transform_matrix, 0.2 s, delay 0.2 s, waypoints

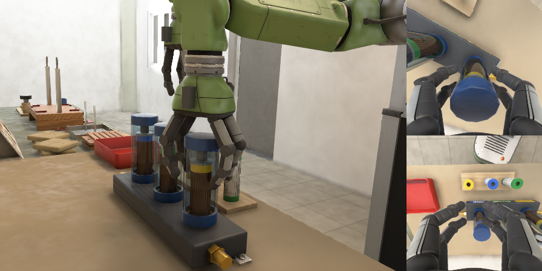R 488 -100 230, 0 0 -100, -34 94 0, 31, tips 18 -24 147, 18 23 147, -18 23 147, -18 -23 147. L 500 173 127, 0 0 -100, -72 69 0, 58, tips 19 37 147, 18 -37 146, -18 -37 147, -18 37 147. Base. Camera 617 707 300, -21 -95 -21, -98 21 3
right matrix: -0.939 -0.345 -0.004 0.488 -0.345 0.939 0.001 -0.100 0.003 0.002 -1.000 0.230; gripper: 0.031; thumb: 0.018 -0.024 0.147; index: 0.018 0.023 0.147; middle: -0.018 0.023 0.147; ring: -0.018 -0.023 0.147
left matrix: -0.690 -0.724 -0.003 0.500 -0.724 0.690 0.003 0.173 -0.001 0.004 -1.000 0.127; gripper: 0.058; thumb: 0.019 0.037 0.147; index: 0.018 -0.037 0.146; middle: -0.018 -0.037 0.147; ring: -0.018 0.037 0.147
base: 0.000 0.000 0.000

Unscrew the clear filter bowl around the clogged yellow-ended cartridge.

right matrix: -0.942 -0.335 -0.004 0.488 -0.335 0.942 0.004 -0.100 0.002 0.005 -1.000 0.230; gripper: 0.032; index: 0.018 0.024 0.147; middle: -0.018 0.024 0.147; ring: -0.018 -0.024 0.147
left matrix: -0.996 0.089 -0.001 0.500 0.089 0.996 0.001 0.173 0.001 0.001 -1.000 0.126; thumb: 0.019 0.037 0.146; ring: -0.018 0.038 0.146
